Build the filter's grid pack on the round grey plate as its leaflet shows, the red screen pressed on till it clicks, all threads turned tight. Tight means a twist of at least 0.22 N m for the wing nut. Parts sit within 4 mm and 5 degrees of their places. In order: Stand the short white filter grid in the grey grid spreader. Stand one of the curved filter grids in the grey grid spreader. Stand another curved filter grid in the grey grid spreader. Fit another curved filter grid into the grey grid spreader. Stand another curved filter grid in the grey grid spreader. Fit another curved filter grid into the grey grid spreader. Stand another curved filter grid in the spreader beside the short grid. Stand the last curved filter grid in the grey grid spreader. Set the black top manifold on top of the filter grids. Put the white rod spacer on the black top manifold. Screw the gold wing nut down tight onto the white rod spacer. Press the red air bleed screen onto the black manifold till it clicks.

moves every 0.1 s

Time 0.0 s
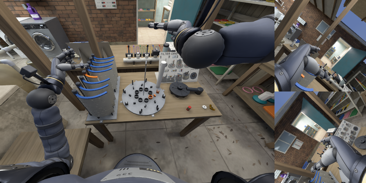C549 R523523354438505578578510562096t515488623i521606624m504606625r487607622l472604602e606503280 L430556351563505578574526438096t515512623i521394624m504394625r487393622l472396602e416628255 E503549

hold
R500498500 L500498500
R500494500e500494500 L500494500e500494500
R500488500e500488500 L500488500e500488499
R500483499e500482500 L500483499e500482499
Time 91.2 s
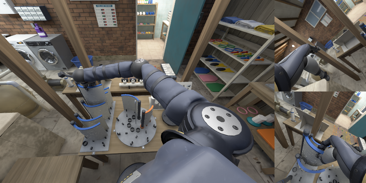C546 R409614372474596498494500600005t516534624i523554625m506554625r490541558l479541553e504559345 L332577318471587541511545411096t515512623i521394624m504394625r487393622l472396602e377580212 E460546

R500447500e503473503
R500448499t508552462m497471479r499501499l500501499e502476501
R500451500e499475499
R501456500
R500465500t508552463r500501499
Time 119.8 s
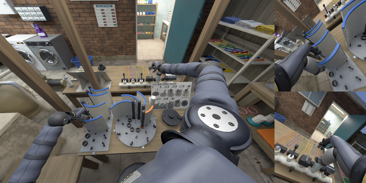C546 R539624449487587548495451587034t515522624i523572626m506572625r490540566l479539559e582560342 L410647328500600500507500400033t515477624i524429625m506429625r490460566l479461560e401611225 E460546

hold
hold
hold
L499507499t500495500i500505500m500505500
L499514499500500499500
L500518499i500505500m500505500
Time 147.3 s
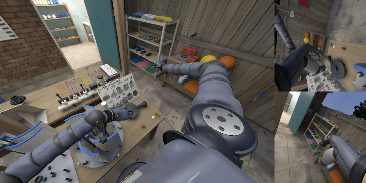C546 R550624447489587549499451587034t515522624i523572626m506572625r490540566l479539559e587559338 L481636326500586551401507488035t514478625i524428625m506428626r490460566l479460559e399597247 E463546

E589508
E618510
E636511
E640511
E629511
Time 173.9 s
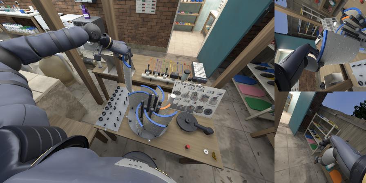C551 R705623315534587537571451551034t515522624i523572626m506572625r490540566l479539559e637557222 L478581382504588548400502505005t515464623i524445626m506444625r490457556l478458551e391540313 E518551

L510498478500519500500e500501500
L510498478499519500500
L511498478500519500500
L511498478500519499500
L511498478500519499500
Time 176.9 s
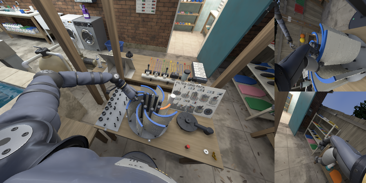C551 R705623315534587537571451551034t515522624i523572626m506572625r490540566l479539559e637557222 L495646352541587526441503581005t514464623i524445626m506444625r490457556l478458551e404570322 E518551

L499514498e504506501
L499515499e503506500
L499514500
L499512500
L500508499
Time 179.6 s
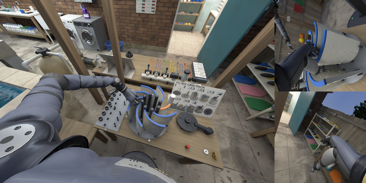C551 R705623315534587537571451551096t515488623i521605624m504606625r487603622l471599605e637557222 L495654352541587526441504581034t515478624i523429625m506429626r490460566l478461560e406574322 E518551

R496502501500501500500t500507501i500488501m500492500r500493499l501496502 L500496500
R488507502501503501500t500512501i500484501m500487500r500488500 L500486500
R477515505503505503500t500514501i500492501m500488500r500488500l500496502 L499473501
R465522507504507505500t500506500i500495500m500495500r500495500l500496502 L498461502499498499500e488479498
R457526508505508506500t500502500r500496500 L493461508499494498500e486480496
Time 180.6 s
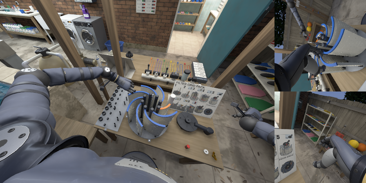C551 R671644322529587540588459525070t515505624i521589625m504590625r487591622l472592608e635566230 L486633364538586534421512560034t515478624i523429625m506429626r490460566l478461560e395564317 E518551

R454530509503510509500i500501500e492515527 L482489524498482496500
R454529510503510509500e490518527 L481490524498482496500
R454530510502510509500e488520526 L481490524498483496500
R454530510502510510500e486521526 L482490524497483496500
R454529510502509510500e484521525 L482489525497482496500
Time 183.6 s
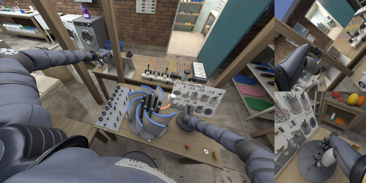C551 R615696333506591540599500484061t515509624i521584625m504586625r487586622l472585609e606602260 L440607425507586550447546428034t515478624i523429625m506429626r490460566l478461560e394545317 E518551

R500514499t500505500i500495500m500495500r500495500l500495500e489513497
R500510499500500500500i500495500m500495500r500495500l500496500
R500505500t500504500i500495500m500495500r500495500l500496500
R501503500t500504500i500495500m500495500r500495500l500496500
R500502500t500504500i500495500m500495500r500495500l500496500
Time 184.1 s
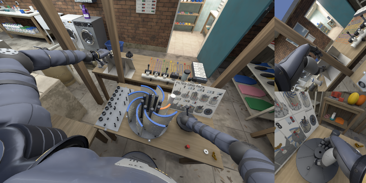C551 R615701333507591540599499484047t515515624i521576625m504578625r488579621l472578609e603606260 L440607425507586550447546428034t515478624i523429625m506429626r490460566l478461560e395545317 E518551

Rt500504500i500495500m500495500r500495500l500495500 L500500500
Rt500504500i500496500m500495500r500495500l500495500
Rt500499500i500496500m500495500l500495500
Rt500501500i499500500m500499500r499494500l500496500
R499501500t501516497i499494499m500497499r499493500
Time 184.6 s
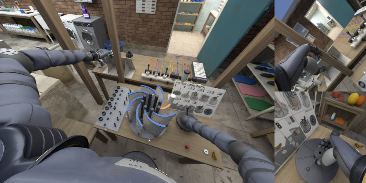C551 R615701333507591540599499484041t515516624i521571625m504573626r488575621l472571609e603606260 L440607425507586550447546428034t515478624i523429625m506429626r490460566l478461560e395545317 E518551

Rt502532492i499486497m500494498
R500500500t504540486i500480494m500490496r500497501
Ri500480494m501489496r500499501
R501499499t503539486i499477493m501485496r500497501l500498500
R501498500t503538486
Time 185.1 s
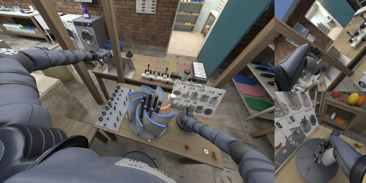C551 R615701332507591540599499484036t515521624i521571625m504573625r488569622l472569609e603605259 L440607425507586550447545428034t515478624i523429625m506429626r490460566l478461560e395545317 E518551

R500493500
R500486500r500499500
R500478500
R500475500
R500477499r500497499
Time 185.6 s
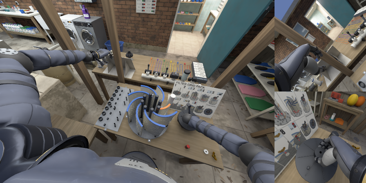C551 R615692332506591540599500484036t515522624i521571626m504574626r488568622l472568609e608602257 L440607425507586550447545428034t515478624i523429625m506429626r490460566l478461560e394545317 E518551

R500483499
R500490500
Rm501484494r500495499
hold
hold
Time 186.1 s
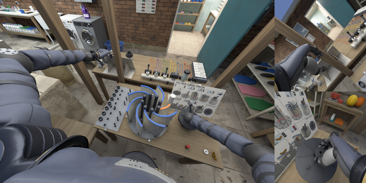C551 R615689332506591541599500484036t516521624i521571626m504574626r487565622l472568609e611600256 L440607425507586550447545428034t515478624i523429625m506429626r490460566l478461560e394545317 E518551

R496488501r501499500e504493503
R493476503499499499500
R491462507499497499500
R488453508499496499500
R486447509500496499500e514478503
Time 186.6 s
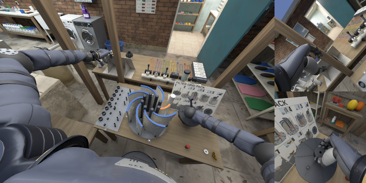C551 R610672336505591540599499488036t516521624i521571626m504573626r488565622l472568609e615594256 L440607425507586550447545428034t515478624i523429625m506429626r490460566l478461560e394545317 E518551

R486446509499496499500e512477505
R486445509499496499500t501537486e510478505
R485445509499496500500e508479506
R486445509499497500500e506479507
R486445510499496499500e504479509
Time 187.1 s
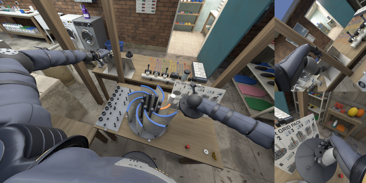C551 R602643340503592539600499495036t515521624i521571626m504574626r488565622l472568609e621583259 L440608425507586550447545428034t515478624i523429625m506429626r490460566l478461560e394545317 E518551

R485445510500496499500e503480510
R484446509500496500500e501481511
R481447509499495500500e499480513
R477448509499494499500e496479516
R471452508499493499500e493480519
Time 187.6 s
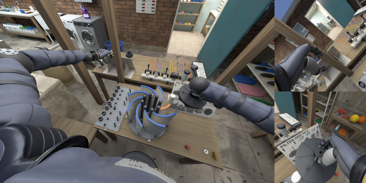C551 R592615345500592538600499504036t515521624i521571626m504574626r488565622l472568609e620572265 L440608425507586550447545428034t515478624i523429625m506429626r490460566l478461560e394545317 E518551

R465457507499491499500
R459463506499490498500
R453470504498488498500
R449479502498487498500e480487525
R446486501499487498500e478479526
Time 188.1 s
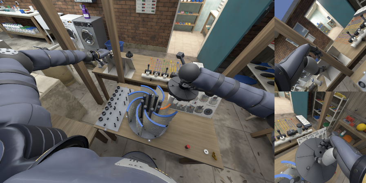C551 R568599348494593535597497525036t515521624i521571626m504574626r488565622l472568609e612564277 L440607425507586550447545428034t515478624i523429625m506429626r490460566l478461560e394545317 E518551

R445493500499487498500e476474526
R444498499498486499500e474482524
R445502498498486499500e471494522
R445504498498487498500e468498522
R447505498498487498500e467500520
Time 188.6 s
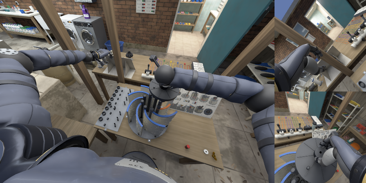C551 R538600347489595530587495548036t515521624i521571626m504574626r488565622l472568609e597557290 L440607425507586550447545428034t515478624i523429625m506429626r490460566l478461560e394545317 E518551

R451507498499488498500e468503517
R467511499500492499500e479505510
R483516498499496500500e490508504
R496510499500498500500
R500503499
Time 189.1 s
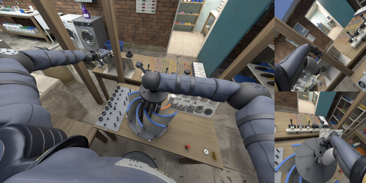C551 R525606347486595527581495558036t515521624i521571626m504574626r488565622l472568609e588560295 L440608425507586550447545428034t515478624i523429625m506429626r490460566l478461560e395545317 E518551

hold
hold
hold
hold
hold
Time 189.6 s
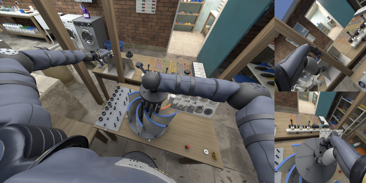C551 R525606347486595527581495558036t515521624i521571626m504574626r488565622l472568609e588560295 L440608425507586550447545428034t515478624i523429625m506429626r490460566l478461560e395545317 E518551

R502498499t501537487m501483493r500499500
hold
hold
hold
R500505499499501498500
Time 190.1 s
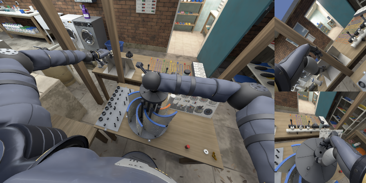C551 R525607347486595527581495558036t514521624i521571626m504574626r487566622l472568609e588560295 L440607425507586550447545428034t515478624i523429625m506429626r490460566l478461560e394545317 E518551

R500513499498501497500
R500520499
R500524499
R500527499e499514498
R501528499e499512498
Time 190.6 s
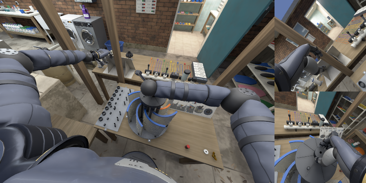C551 R525619347488596526582495557036t514521624i521571626m504573626r487566622l472568609e586566295 L440607425507586550447545428034t515478624i523429625m506429626r490460566l478461560e394545317 E518551

R501524499r500500499e499511498
R500521499e499511498
R500518500e498509499
R500515499r500497500e499506499
R501512499
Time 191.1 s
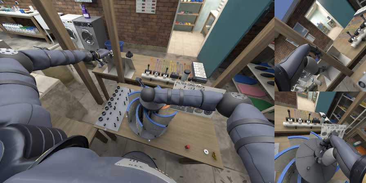C551 R525630346488596526582495557036t514521624i521571626m504573626r487565622l472568609e585572294 L440607425507586550447545428034t515478624i523429625m506429626r490460566l478461560e394545317 E518551

R501510499
R501506500r500501500
hold
hold
Rr501498500
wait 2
R500501500500500500500t501520495i500488497m500491497r500499500
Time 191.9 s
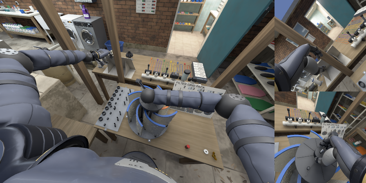C551 R526632347488596526582495557036t514521624i521571626m504573626r487565622l472568609e585573294 L440607425507586550447546428034t515478624i523429625m506429626r490460566l478461560e395545317 E518551

Rt499500500i500499500m500499500r499500500
R500500500t500499500i500501500m500501500r500502500l500502500
Rt500498500i499503500m500503500r500504500l500503500
Rt500497500i500504500m500504500r500505500l500505500
Rt500493500i500508500m500507500r500512500l500512500
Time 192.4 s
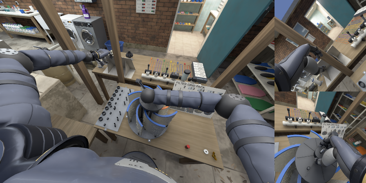C551 R526632347488596526582495557044t515517624i521575626m503577626r487570622l472572609e585573294 L440607425507586550447545428034t515478624i523429625m506429626r490460566l478461560e395545317 E518551

Rt500487500i500513500m500512500r500518499l501516500
Rt500491500i500510500m501508500
Rm501504499
Rl500503500
E496501
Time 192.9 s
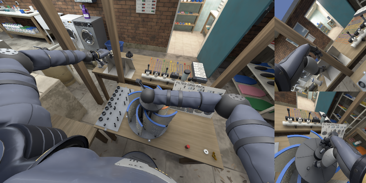C551 R525632347488596526582495557065t514507624i521586626m504586625r487587621l473589609e585573294 L440607425507586550447545428034t515478624i523429625m506429626r490460566l478461560e394545317 E518551

Rt501501500 E477503
E446508
E412513
E385517
E371519
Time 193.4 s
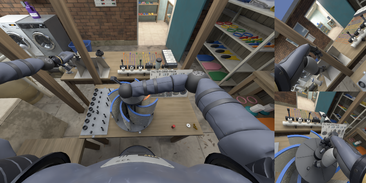C554 R481631349479596519555495584064t515507624i521586626m504586625r487587621l472589609e556572322 L373606390488586549477545414034t515478624i523429625m506429626r490460566l478461560e371544273 E496554

E374518
E394515
E428511
hold
hold
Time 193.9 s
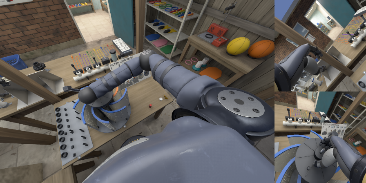C558 R432630330473596508512495599064t515507624i521586626m504586625r487587621l472589609e512571339 L317605319468586539518545413034t515478624i523429625m506429626r490460566l478461560e366543213 E470558

hold
hold
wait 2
R501499500
R500491500
R500480500
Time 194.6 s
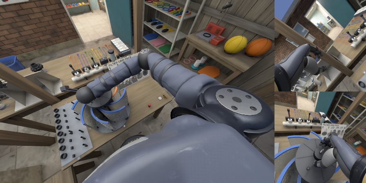C558 R431627329473596508511495599064t515507624i521586626m504586625r487587621l472589609e511571339 L316605317467586538518545413034t515478624i523429625m506429626r490460566l478461560e367543212 E470558

R500469500e499483504
R501463500e498479504
R500466499e500482504
R500476499e499487502
R500488500e499492501
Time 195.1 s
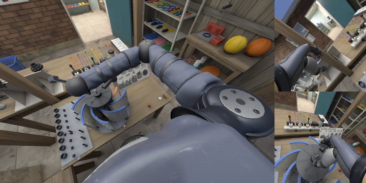C558 R431612329473596508512495599064t515507624i521586626m504586625r487587621l472589609e510562341 L316605317467586538518546413034t515478624i523429625m506429626r490460566l478461560e366543212 E470558

Re499497500
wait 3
Rl500501500
Rt500498500i501503500m500501500r501499500
Rt500492501i501509501m500506501r501484496l501493501
Rt500485500i502513500m501513501r501464481l504467496
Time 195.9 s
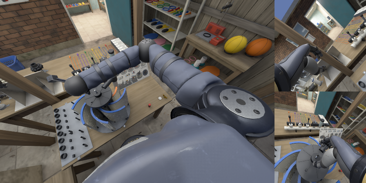C558 R431612329473596508512495599070t515504625i522591626m504588625r488582621l473587610e510561341 L316605317467586538518546413034t515478624i523429625m506429626r490460566l478461560e367543212 E470558

Rt500484499i502515498m502517500r502457458l506452474
Rt500489498m502513499r502472455l505462452
Rl502485459
Rl500501479
Rm500501500l500502492
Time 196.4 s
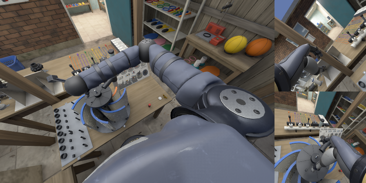C558 R431612329473596508512495599096t515488623i523605624m506606625r490540570l479539563e510561341 L316605317467586538518545413034t515478624i523429625m506429626r490460566l478461560e367543212 E470558

R502500501t500504501i500493501m500496500r500500495
R509503505502500501500t500511501i500485501m500488500
R518508510503500502500t500511501i500486501m500488500
R530513517505499504500t500512500i500489500m500488500
R540518522507500504500t500511500i500490500m500488500
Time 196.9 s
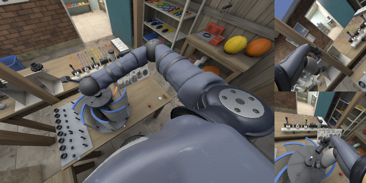C558 R441616335469594514511489599072t515502624i523588626m506591625r490540566l479539560e519563344 L316605317468586538518546413034t515478624i523429625m506429626r490460566l478461560e367543212 E470558

R545521523507500504500t500511500i500496500m500490500e545506511
R545522522506500503500t500505500i500496500m500495500e546504509
R546523521505500502500t499500500i501500500m500499500e548505506
R546524519504500501500t500513499i500492499m500493499r500501499l500500499e548505503
R546524517t500502500i500499500m500499500r500501500e548504500
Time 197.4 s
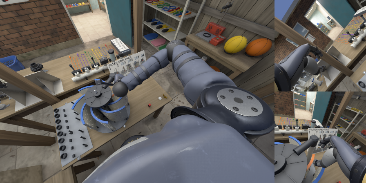C558 R465628347465591522512481597050t515515624i524580625m506580625r490540566l478539559e544566348 L316605317467586538518546413034t515478624i523429625m506429626r490460566l478461560e367543212 E470558

R546526516502500500500t501514499i499493500m500493499r500500499e545504497
R546527514501500498500t500495500i500503500m500502500r500500501l501500500e543503495
R546527512500500497500e541501493
R545528511498500496500e539501491
R545529509498500496500e537502489
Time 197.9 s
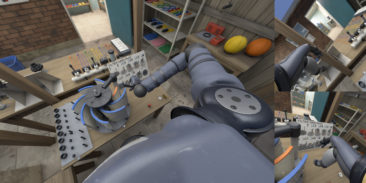C558 R489643354469593522510481598055t515512624i524582625m506582625r490540566l479539559e566568345 L316605317467586538518546413034t515478624i523429625m506429626r490460566l478461560e366543212 E470558

R545529508497500495500e540504486
R545529507496500494500
R545530506496500494500
R545530506496500494500
R545530506495500493500
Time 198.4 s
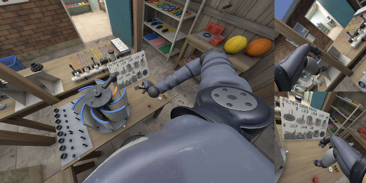C558 R514660357479597515509487599055t515511624i524582625m506582625r490540566l479539559e584569338 L316605317467586538518545413034t515478624i523429625m506429626r490460566l478461560e366543212 E470558

R545530506495500493500e523502485
R545530506496500494500e521502486
R545530506496500494500e515500490
R545529506496500494500e510499493
R544529507496500494500e510501492
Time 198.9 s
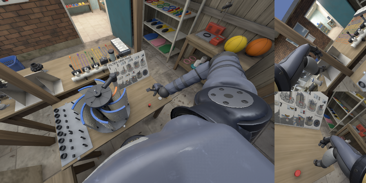C558 R536674360489599508507493600055t515511624i524582625m506582625r490540566l479539559e594569332 L316605317467586538518546413034t515478624i523429625m506429626r490460566l478461560e366543212 E470558

R544531506496500493500e509506491
R543532505496500493500
R536536505497500495500
R526539504497500497500
R514535502
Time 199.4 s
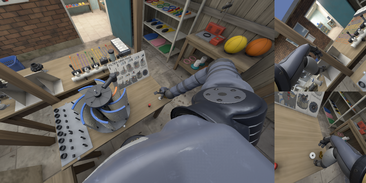C558 R558695363499600500506500600055t515511624i524582625m506582625r490540566l479539559e594575329 L316605317467586538518546413034t515478624i523429625m506429626r490460566l478461560e366543212 E470558

R505525501500500499500
R500513500
hold
R500500499
hold
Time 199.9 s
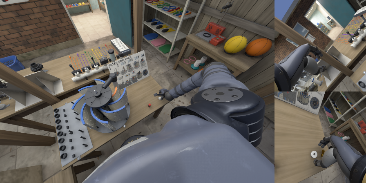C558 R559700363500600501506499600055t515511624i524582625m506582625r490540566l479539559e591580329 L316605317467586538518546413034t515478624i523429625m506429626r490460566l478461560e366543212 E470558

hold
hold
hold
R500508500t500505500i500496500m500496500
R500516500499500500500t500506500i500495500
R499519500i500495500m500496500
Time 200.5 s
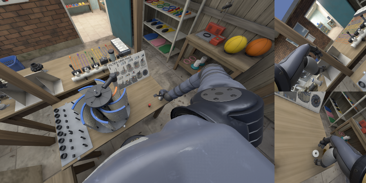C558 R558704363500600500506500600049t515515624i524579625m506579625r490540566l479539559e589583329 L316605317467586538518546413034t515478624i523429625m506429626r490460566l478461560e366543212 E470558

R500517500t500504500i500495500m500496500
R500513500t500504500i500495500m500496500
R500508500i500495500m500496500
R500504500t500504500i500495500m500496500
R500503500t500504500i500496500m500496500
